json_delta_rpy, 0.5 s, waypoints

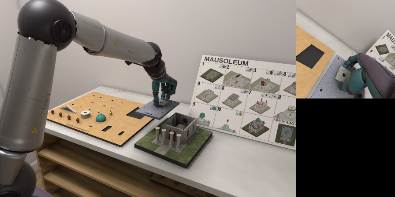R 621 -86 118, 0 0 -100, 100 -4 0, 41, tips 15 18 125, 23 74 126, 6 74 125, -10 42 56, -22 42 51. Base. Camera -121 -458 486, 79 46 -40, 50 -86 0

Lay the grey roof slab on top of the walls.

{"arm": {"position": {"x": -33.8, "y": -95.8, "z": 3.5}, "rotation": {"roll": 0.0, "pitch": 0.5, "yaw": -1.6}, "grip": 0.28, "thumb": {"thumb_x": 0.9, "thumb_y": 14.3, "thumb_z": -2.2}, "index": {"index_x": -0.6, "index_y": -7.9, "index_z": -1.9}, "middle": {"middle_x": 0.2, "middle_y": -6.7, "middle_z": -1.9}, "ring": {"ring_x": -0.1, "ring_y": 1.4, "ring_z": -0.7}, "little": {"little_x": 0.4, "little_y": 0.0, "little_z": -0.1}}, "base": {"forward": 0.0, "left": 0.2, "turn_left": 0.0}}
